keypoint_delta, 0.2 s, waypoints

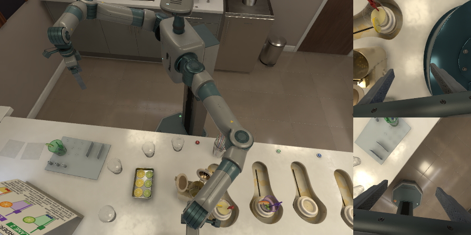R -502 806 783, 0 100 0, -40 0 92, 128. L 74 1023 107, 0 100 0, -7 0 -100, 96. Base. Camera 1202, 1 83 55, 100 -1 0

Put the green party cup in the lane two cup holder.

R500500500501500500501500500 L478499495504499499498500499 B500500500
